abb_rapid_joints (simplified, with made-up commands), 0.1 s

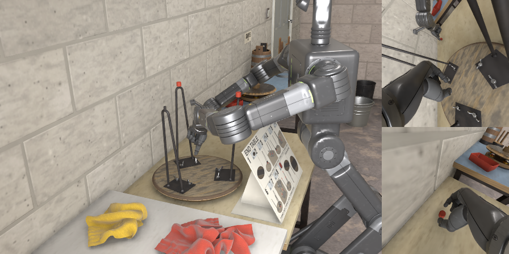R joints 36 62 -66 83 24 -74 149, 433 -548 35, 37 -8 -93, -21 -98 0, 20, tips 15 22 124, 15 71 125, 6 43 74, -10 40 66, -21 39 60. L joints 75 19 -98 93 68 -38 -17, 440 -81 142, 27 -1 -96, 3 100 -1, 7, tips 15 -31 124, 15 -62 125, 6 -43 75, -10 -40 66, -21 -39 59. Torso joints 333. Base. Camera 381 1360 818, 5 -93 -37, -100 -4 -4
T_ROB_R: MoveAbsJ [35.5,62.1,-65.7,83.5,23.5,-74.3,148.5], v10, fine, tool0;
T_ROB_R: g_MoveTo 20.0;
T_ROB_R: Set_thumb [15.4,22.1,123.8];
T_ROB_R: Set_index [15.2,71.1,125.1];
T_ROB_R: Set_middle [6.1,43.1,73.8];
T_ROB_R: Set_ring [-10.0,40.3,66.0];
T_ROB_R: Set_little [-21.5,38.9,59.6];
T_ROB_L: MoveAbsJ [74.7,18.9,-98.2,92.9,68.4,-37.6,-16.9], v10, fine, tool0;
T_ROB_L: g_MoveTo 7.1;
T_ROB_L: Set_thumb [14.7,-30.6,124.4];
T_ROB_L: Set_index [15.3,-62.1,125.4];
T_ROB_L: Set_middle [6.2,-43.2,74.7];
T_ROB_L: Set_ring [-9.7,-39.9,65.8];
T_ROB_L: Set_little [-21.3,-38.6,59.4];
Set_torso [333.4];
Set_base [0.0,0.0,0.0];

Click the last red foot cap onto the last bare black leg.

T_ROB_R: MoveAbsJ [35.1,61.1,-65.8,81.8,22.9,-73.5,148.9], v80, fine, tool0;
T_ROB_R: g_MoveTo 19.8;
T_ROB_R: Set_thumb [15.5,22.0,123.7];
T_ROB_R: Set_index [15.2,70.9,125.1];
T_ROB_R: Set_middle [6.1,43.3,73.7];
T_ROB_R: Set_ring [-10.1,40.4,65.4];
T_ROB_R: Set_little [-21.4,38.9,59.5];
T_ROB_L: g_MoveTo 7.4;
T_ROB_L: Set_thumb [14.7,-30.4,124.4];
T_ROB_L: Set_index [14.9,-62.8,125.5];
T_ROB_L: Set_middle [6.1,-43.1,74.7];
T_ROB_L: Set_ring [-10.2,-40.0,65.9];
T_ROB_L: Set_little [-21.0,-38.5,59.5];
Set_base [0.1,-0.1,0.0];
